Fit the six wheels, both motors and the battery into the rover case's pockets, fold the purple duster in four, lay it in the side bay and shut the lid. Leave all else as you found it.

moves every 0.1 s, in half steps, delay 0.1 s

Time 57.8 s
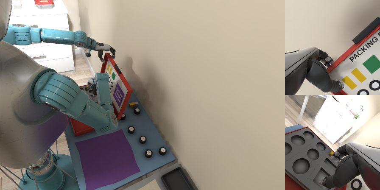C546 R453722460497600499450499587054t515512624i521582625m505581625e484677374 L472679496527595514416531456050t515486624i521421625m504421625e368634463

R551488406495496504500
R552488408495496504500
R552490408
R552490408498498503500
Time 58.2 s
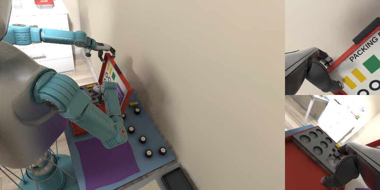C546 R464719440494600497448500585054t515512624i521582625m505581625e495673355 L472679496527595514416531456050t515486624i521421625m504421625e368634463

R554492409498498503500
R555492411498498503500
R556494413498498503500
R559496412
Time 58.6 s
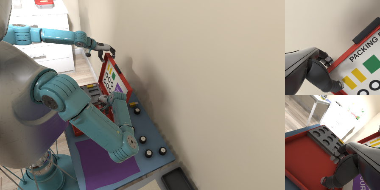C546 R476717421492600496447499585054t515512624i521582625m505581625e505661336 L472679496527595514416531456050t515486624i521421625m504421625e368634462

R564498415e530412438
R570502421e523416448
R578508434501502496500e512434460
R585516449503504492500
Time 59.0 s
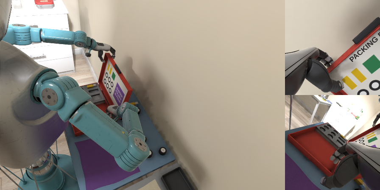C546 R490717403492600496447499585054t515512624i521582625m505581625e512642322 L472679496527595514416531456050t515486624i521421625m504421625e368634462

R589524478503504492500
R590532505503504492500
R585536528503504492500
R570538535502504494500
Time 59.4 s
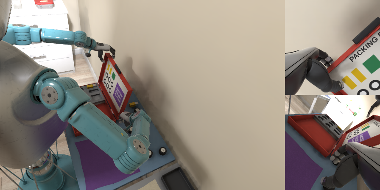C546 R509723401497600499450499586054t515512624i521582625m505581625e511641320 L472679496527595515416530456050t515486624i521421625m504421625e368634462

R549534531501504496500
R529530522
R512518511
hold
